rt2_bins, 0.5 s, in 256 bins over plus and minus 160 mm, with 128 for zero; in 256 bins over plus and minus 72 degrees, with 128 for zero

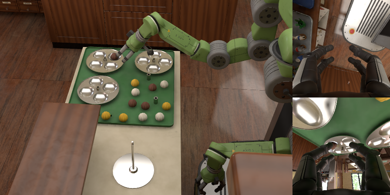R 642 -249 910, 55 -19 -81, 33 94 0, 41, tips 18 -29 147, 18 28 147, -18 28 147, -18 -28 147. L 213 187 560, 0 0 -100, -94 -34 0, 39, tips 18 27 147, 18 -27 147, -18 -27 147, -18 27 147. Base. Camera 397 997 1889, 8 -70 -71, -99 -12 1

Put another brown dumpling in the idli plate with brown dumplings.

0 59 191 124 128 128 128 172 128 128 128 128 128 128 128 128 128 128 128 128 128 128 128 128 128 128 176 128 128 128 128 128 128 128 128 128 128 128 128 128 128 128
